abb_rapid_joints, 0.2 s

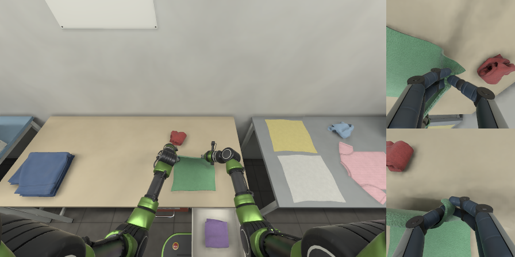R joints -5 4 82 48 -63 70, 584 -96 879, 47 8 -88, 3 -100 -7, 0, tips 0 -5 141, 12 6 144, -12 6 144. L joints -14 2 85 -25 -39 -130, 585 106 879, 26 -18 -95, 93 33 19, 0, tips 0 2 140, 12 -7 144, -12 -9 145. Torso joints 762. Base. Head 0 52. Camera 109 0 1762, 62 0 -78, 0 -100 0
T_ROB_R: MoveAbsJ [-5.3,3.6,82.4,48.2,-63.2,70.1], vmax, fine, tool0;
T_ROB_R: g_MoveTo 0.0;
T_ROB_R: Set_thumb [0.0,-5.0,141.4];
T_ROB_R: Set_index [11.5,5.5,143.9];
T_ROB_R: Set_middle [-11.5,6.3,144.1];
T_ROB_L: MoveAbsJ [-14.3,2.1,85.4,-24.8,-39.1,-129.6], vmax, fine, tool0;
T_ROB_L: g_MoveTo 0.0;
T_ROB_L: Set_thumb [0.0,2.3,139.7];
T_ROB_L: Set_index [11.5,-7.1,144.3];
T_ROB_L: Set_middle [-11.5,-9.1,145.4];
Set_torso [762.1];
Set_base [0.0,0.0,0.0];
Set_head [0.0,51.6];

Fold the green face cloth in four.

T_ROB_R: MoveAbsJ [-4.9,8.6,73.3,49.1,-63.3,68.5], vmax, fine, tool0;
T_ROB_R: Set_thumb [0.0,14.3,129.6];
T_ROB_R: Set_index [11.5,-10.3,136.1];
T_ROB_R: Set_middle [-11.5,-9.9,135.9];
T_ROB_L: MoveAbsJ [-13.9,6.5,77.3,-25.7,-37.5,-129.0], vmax, fine, tool0;
T_ROB_L: Set_thumb [0.0,-13.8,129.9];
T_ROB_L: Set_index [11.5,9.4,135.9];
T_ROB_L: Set_middle [-11.5,9.9,135.2];
Set_head [0.2,51.6];
